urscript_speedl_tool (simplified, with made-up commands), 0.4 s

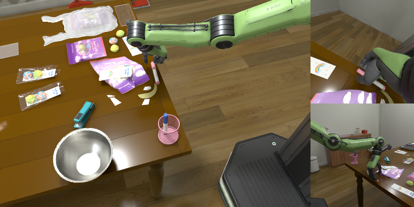R -25 809 805, -25 96 14, 92 19 34, 30, tips 15 25 124, 24 69 126, 6 69 126, -10 40 66. Camera 844, -1 81 59, 100 1 0

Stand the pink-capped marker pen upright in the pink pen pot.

speedl(in_tool([-0.007, 0.010, 0.009, -0.19, -0.20, 0.26]), a=5)
rq_move(176)
set_thumb([0.000, 0.000, 0.000])
set_index([0.000, 0.000, 0.000])
set_middle([0.000, 0.000, 0.000])
set_ring([0.000, 0.000, 0.000])
